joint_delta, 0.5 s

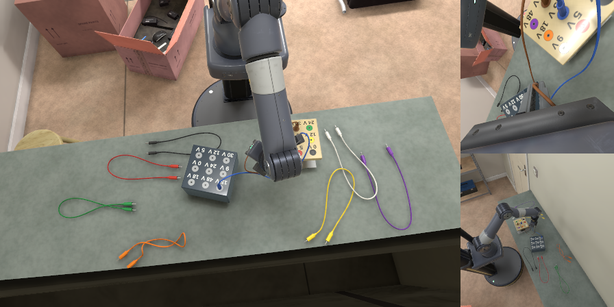R joints -7 54 68 -6 85 -131, 506 30 140, -43 -16 -89, 55 73 -40, 10. Torso joints 545. Base. Camera 811 -22 968, -36 -4 -93, 9 99 -8

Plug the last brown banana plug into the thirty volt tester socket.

R570481520539481401490 B500500500
